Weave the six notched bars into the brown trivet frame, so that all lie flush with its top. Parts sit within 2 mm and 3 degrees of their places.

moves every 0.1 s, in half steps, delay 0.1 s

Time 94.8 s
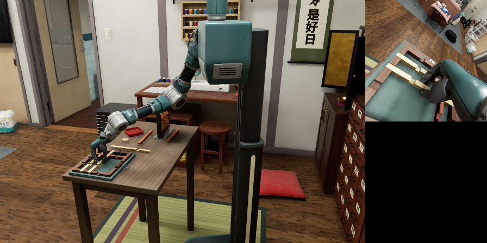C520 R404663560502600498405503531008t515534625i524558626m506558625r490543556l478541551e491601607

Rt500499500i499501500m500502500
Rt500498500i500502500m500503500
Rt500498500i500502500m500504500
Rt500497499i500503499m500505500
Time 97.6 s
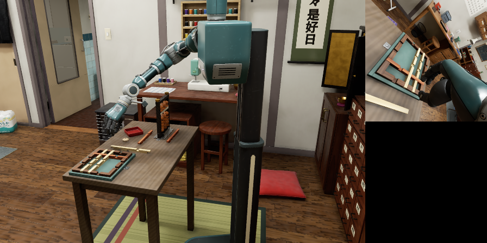C520 R415639593472596504468495405022t515528624i524565625m507565625r490541566l479539559e493553655

R521500542520446497500
R530502556524434497500
R539506565527424496500
R546510568530422495500
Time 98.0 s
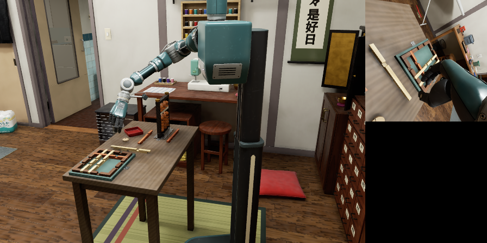C520 R421640604472596507512511401022t515528624i524565625m507565625r490541566l479539559e493553656

R551516571527422491500
R556520576526422484500
R559524577519424476500
R561528578511426465500
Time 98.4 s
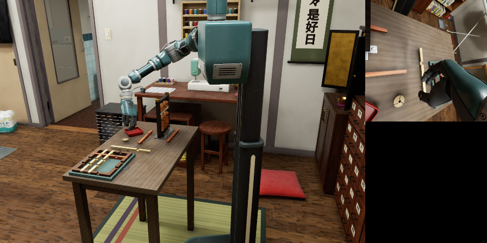C520 R432643620476597508563521425022t515528624i524565625m507565625r490541566l479539559e492552655

R562534581502428461500
R560540585496432464500
R551540576495444475500
R540540558497462485500e481514484
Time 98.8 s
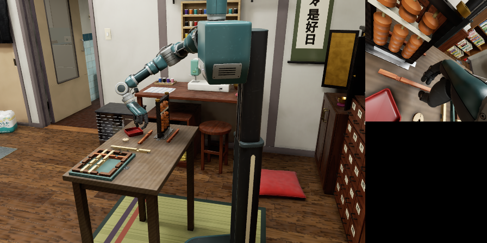C520 R444650636498600499592502462022t515528624i524565625m507565625r490541566l479539560e487557651

R525534535501478494500e486510488
R511528514
R504522502503498499500
R501516498
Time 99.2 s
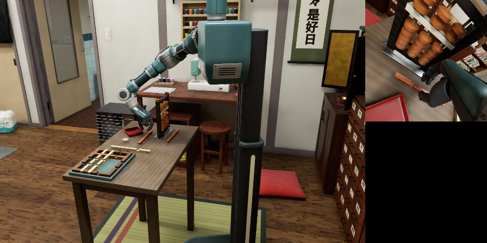C520 R447656641501600499596499471022t515528624i524565625m507565625r490541566l479539560e485560649

hold
R503504499
hold
R503500499
hold
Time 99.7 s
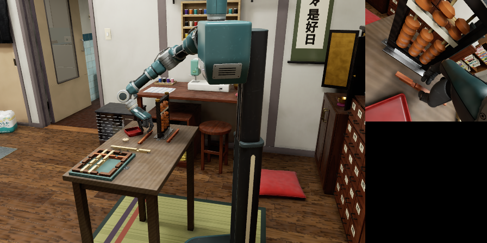C520 R447657641501600499596499471022t515528624i524565625m507565625r490541566l479539560e485560648

R504504497
R506510496
R508516493500498500500
R508522493
R505526494
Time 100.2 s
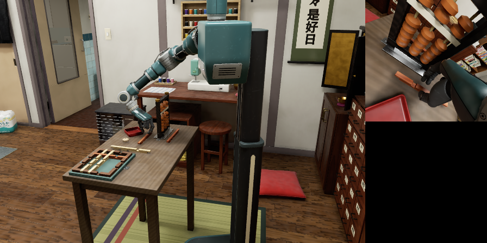C520 R448660640501600499596499472022t515528624i524565625m507565625r490541566l479539560e485562647

R504526497
R503520499t500504500i500495500m499495500
R501514498
R501508498t500504500i500495500m500495500
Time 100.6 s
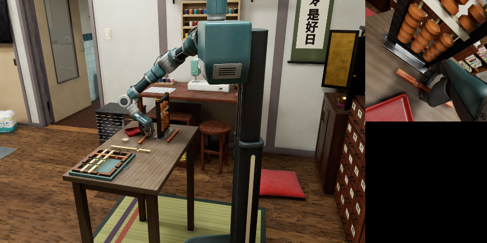C520 R448665640501600499596499472015t515531624i524561625m506562625r490541566l479539560e484565645

Rt500504500i500495500m500495500
Ri500495500m500495500
Rt500501500i500495500m500495500
R501496498t500503499i500499499m500499499
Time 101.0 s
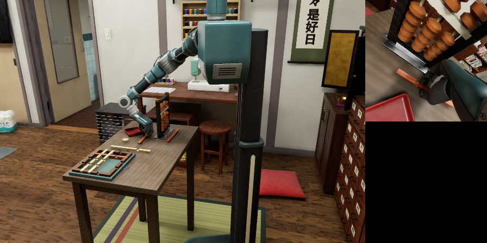C520 R448665640501600499596499472009t515533625i524557626m506557626r490541566l479539560e483565645

R501490498t500508497i499498498m500498498r500500498l500500498
R502476496t501510497i499498498r500500497
R504458497i499496499m500497499l501500497
R504450497m500496498r500500497
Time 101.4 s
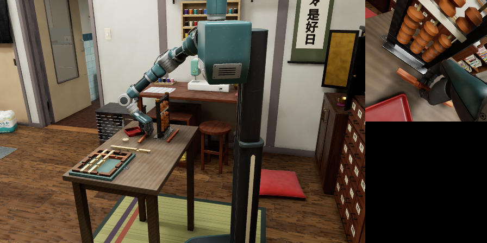C520 R448660640501600499596499472008t515535624i524558625m506558625r490541563l479539557e485562648

R503456499r500500497l501501498
R501472498l500500498
R501488498r500500497l500500498
hold
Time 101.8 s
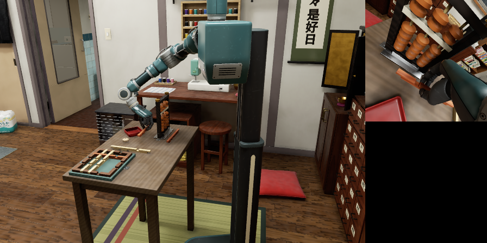C520 R448654640501600499596499472008t515534624i524557625m507558625r490541560l479540554e487558650

Rr500501497l500501498
hold
R496498494499502502500
R489496486503508504500r500501498l500501498
R475490469505518512500
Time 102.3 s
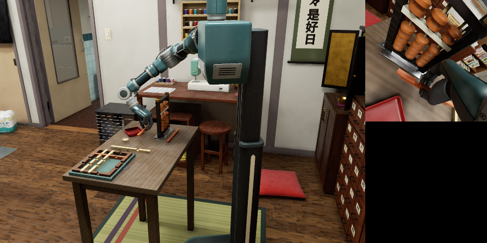C520 R447653639500600500595500470008t515534624i524557625m507558625r490542557l478541552e487558650

R464486448511528523500
R454478427510540537500
R449474411507550544500e524470523
R445466400496556543500
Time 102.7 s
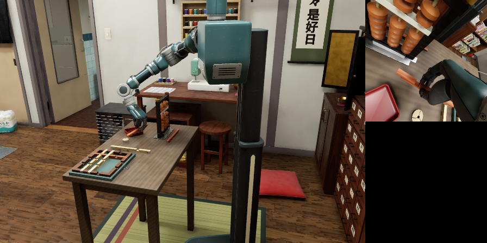C520 R437649626479597509581522446008t515534624i524557625m507558625r490542556l478541551e490555653

R444460390484560537500
R445462384473562527500
R447468379464564518500
R451478376461566507500
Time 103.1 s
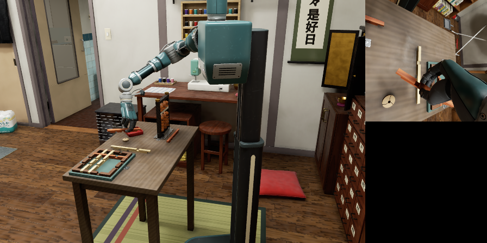C520 R425642602464593507546524414008t515534624i524557625m507558625r490542556l478541551e491554654

R454490375461566498500
R457512377467564485500e461538462
R460532385474562471500e445544445
R462546398482556461500e436546431
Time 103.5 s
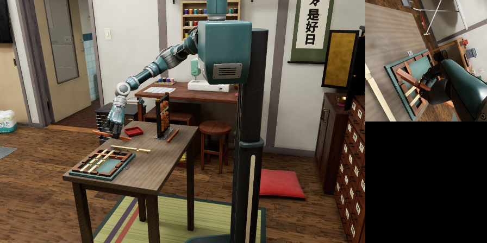C520 R416643578476597500503500400008t516534624i524557625m507558625r490542556l478541551e484562647

R465552410490552459500
R472548432497540467500
R483538455499526479500
R495528479500514491500
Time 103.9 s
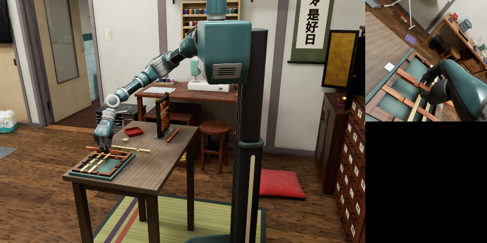C520 R411652563500600499474499403008t515534624i524557625m507558625r490542556l478541551e473570633

R501522494
R503518499
R501512498
R501506498
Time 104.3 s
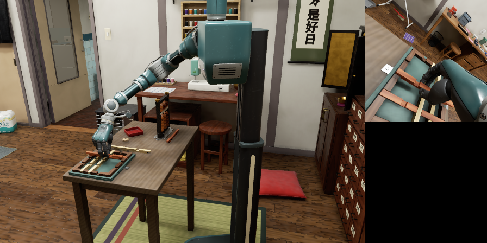C520 R411656563501600499471499404008t515534624i524557625m507558625r490542556l478541551e473572631

R501502498
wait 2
R503504499
R503508499499500502500
R504512500
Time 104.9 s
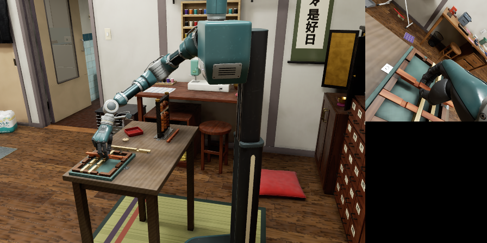C520 R411657563501600499472499404008t515534624i524557625m507558625r490542556l478541551e473572631

R504514500
R503514499
R501514498
R502512496
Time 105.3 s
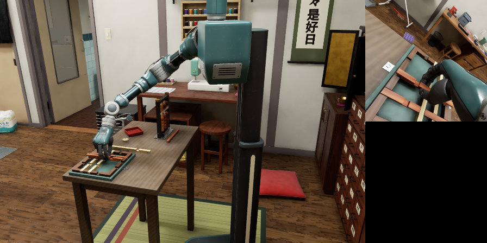C520 R411659563500600498471498404008t515534624i524557625m507558625r490542556l478541551e474574630

R504512497
R503510499
R501508498
R501504498
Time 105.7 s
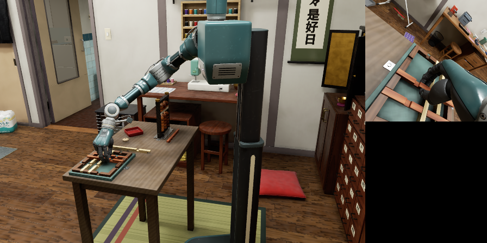C520 R411662563500600498471498404008t516534624i524557625m507558625r490542556l478541551e474575629

hold
hold
R503504499498502499500
R503508499
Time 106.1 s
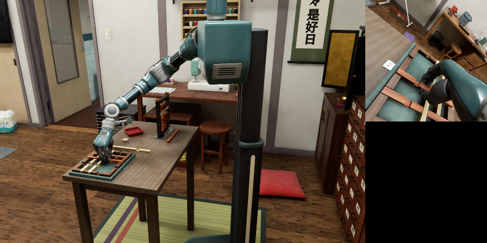C520 R411662563500600498471498404008t516534624i524557625m507558625r490542556l478541551e474575629

R503510499
R501508498t501505499i499496499m499497499r500501500
R501504498t500502500i500499500m500499500
R501500498t500499500i500501500m500501500r500499500
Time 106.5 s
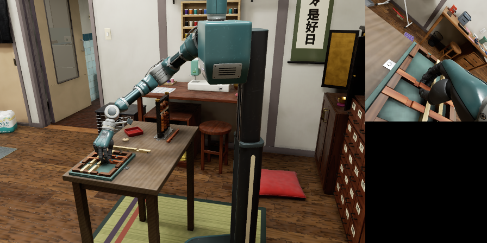C520 R411663563501600497471497404009t516534624i524557626m506558625r490543556l478541551e474576628

Ri500502500m500502500r500499500
Rt500499500i500502500m500502500
Rt500498500i500503500m500503500
hold
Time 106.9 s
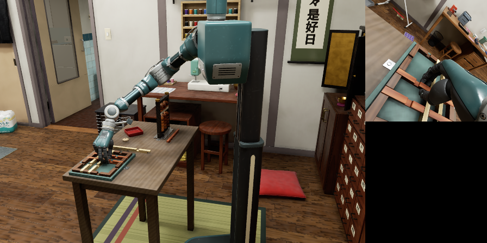C520 R411663563501600497471498404013t515532624i524560626m506560625r490542556l478541551e474576628

Ri500503500m500503500r500499502l500499502
R503494499r500499506l501498505
R503484499r500499505l500499504
R499466502499496502500
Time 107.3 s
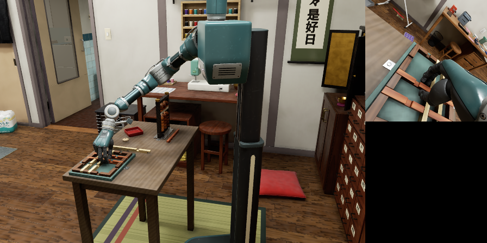C520 R411662563501600497471497404017t515531624i524563626m507563625r490540561l478540555e474575629

R495450506499490506500t500498500i500502500m500502500r500500502l500500502e497472523
R486434515498480521500e506466537
R478420525498476539500r500500502e522464549
R473406536497482550500r500500502l500500502e536462561
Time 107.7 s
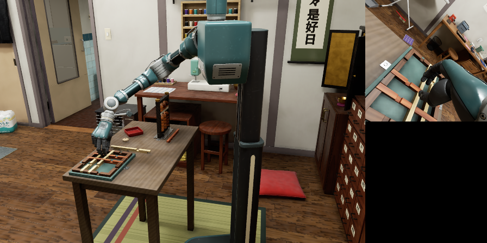C520 R408649566486599495483493402021t515529624i524565626m507565625r490540563l478540557e476569636

R467392539497490550500
R460384538497500532500r500500502
R454382537499508511500l501499502
R453390534497516492500
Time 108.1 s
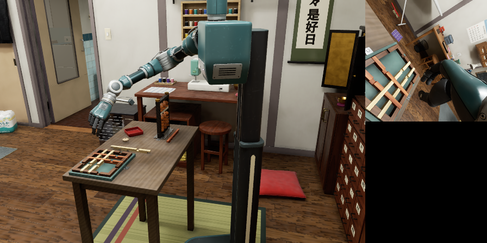C520 R398625575463593493487488402021t515529624i524565626m507565625r490540565l478539559e481560646

R459402528498518481500e478452504
R471428521497518483500
R482454513499514493500
R495482506499508497500
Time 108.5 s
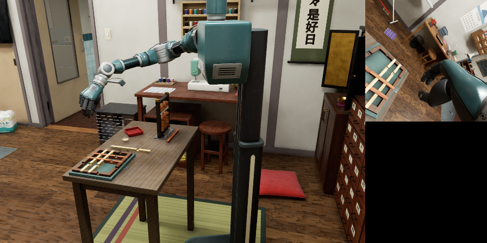C520 R392610579472596496474488404021t515529624i524565626m507565625r491540566l479539560e478553647

hold
hold
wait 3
R504502497
hold
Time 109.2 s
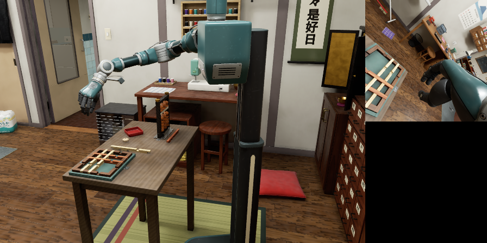C520 R391609580472596496473488404021t515529624i524565626m507565625r491540566l479539560e478552647

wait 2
B500502497
B500508489
B499518476
B499529463
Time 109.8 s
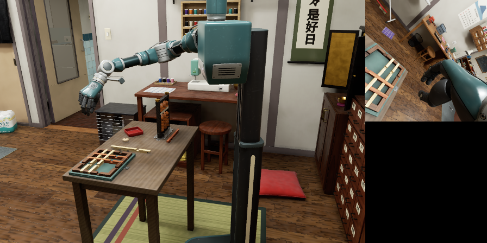C520 R392609581472596496471488405021t515529624i524565626m507565625r491540566l479539560e482552646

R504498493502500501500 B499538451
R503500495 B500546441
B501552432
B501556426
